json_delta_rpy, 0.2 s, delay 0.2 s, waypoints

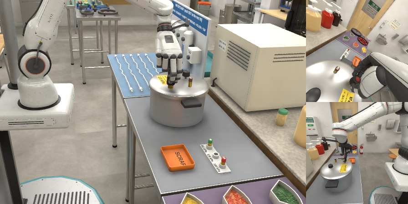R 622 8 226, 2 0 -100, 5 -100 0, 26, tips 21 41 177, 34 86 178, 9 90 178, -14 61 79, -31 59 72. Base. Camera 333 -1186 735, 15 87 -46, 99 -15 5

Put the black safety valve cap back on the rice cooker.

{"arm": {"position": {"x": -2.3, "y": -1.7, "z": -2.0}, "rotation": {"roll": 0.3, "pitch": 1.2, "yaw": -44.2}, "grip": 0.09, "thumb": {"thumb_x": 4.2, "thumb_y": 25.1, "thumb_z": -7.1}, "index": {"index_x": -2.4, "index_y": -12.7, "index_z": -4.2}, "middle": {"middle_x": -0.2, "middle_y": -11.2, "middle_z": -4.1}, "ring": {"ring_x": -0.3, "ring_y": -0.4, "ring_z": 0.5}, "little": {"little_x": 0.5, "little_y": 0.0, "little_z": 0.0}}, "base": {"forward": 0.2, "left": -0.5, "turn_left": 0.0}}
